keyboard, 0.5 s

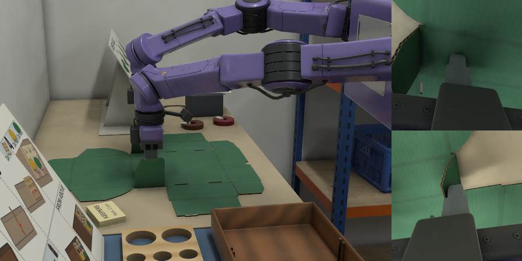R -130 420 1346, -1 100 0, -15 0 99, 0. L -105 469 1178, 0 100 0, -15 0 99, 0. Base. Camera 484, 0 30 96, 100 0 0

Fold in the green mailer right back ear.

R> d3 f36 s23
